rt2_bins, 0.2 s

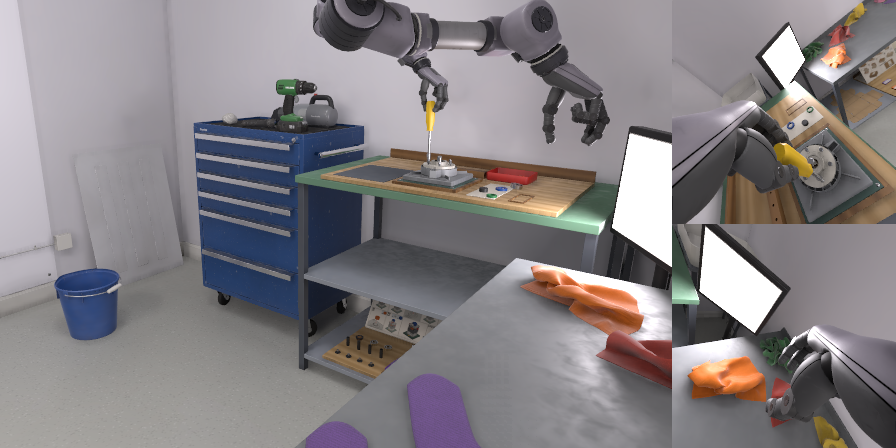R 380 -400 1120, 0 0 -100, 98 -17 0, 53, tips 15 13 124, 24 81 125, 5 81 126, -11 40 66, -27 38 59. L 398 449 1108, -4 -3 -100, -67 74 0, 21, tips 15 -25 124, 22 -61 125, 5 -61 124, -12 -43 55, -28 -40 51. Base. Camera -215 -1330 1243, 15 95 -29, 99 -15 1

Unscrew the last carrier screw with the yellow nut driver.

0 128 128 128 128 128 128 114 128 128 128 128 128 128 128 128 128 128 128 128 128 128 128 128 128 128 128 128 205 239 128 128 128 128 128 128 128 128 128 128 128 128 128 128 128 128 128 128
